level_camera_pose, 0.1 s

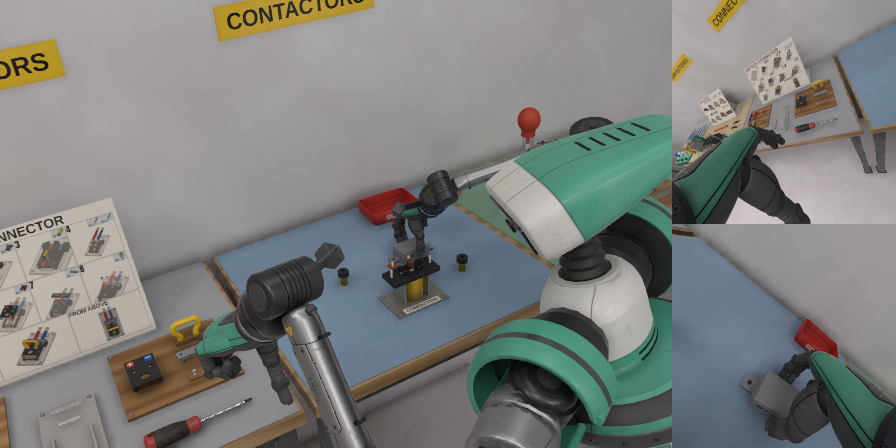R 102 867 1332, -2 100 1, -47 -2 88, 57, tips 15 10 125, 24 83 125, 7 82 125, -10 41 63, -22 40 56. L -165 596 627, 0 100 0, 81 0 -59, 96, tips 15 12 123, 23 -104 125, 6 -105 125, -10 -40 66, -21 -39 60. Base. Camera 896, -5 51 86, 100 9 0
R525717583498600501453498588057t500500500i500500500m500500500r500500500l500500500 L459649407500600500581500441096t500500500i500500500m500500500r500500500l500500500 B500500500

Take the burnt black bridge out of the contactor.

R526710584498600501455498589053t500503500i500497500m500497500r500500503l501499504 L459649407500600500581500441079t500488501i500514501m500512500r500500501l501500500
